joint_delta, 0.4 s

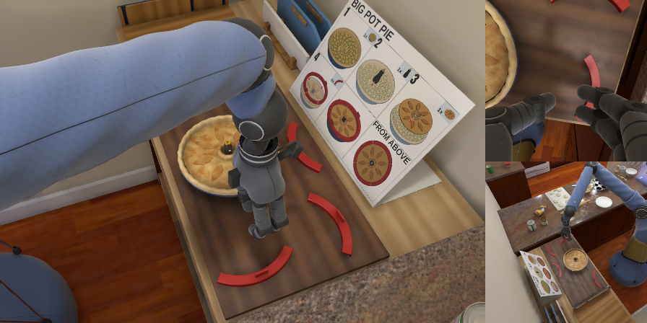R joints 10 118 -27 109 -65 21 -138, 474 -774 136, 1 0 -100, -45 -89 -1, 27, tips 0 -25 176, 15 24 178, -15 24 178. Torso joints 622. Base. Camera 113 -999 819, 51 36 -78, 58 -81 0

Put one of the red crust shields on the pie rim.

R541498392477540481472501t500500500i500500500m500500500 B500500500
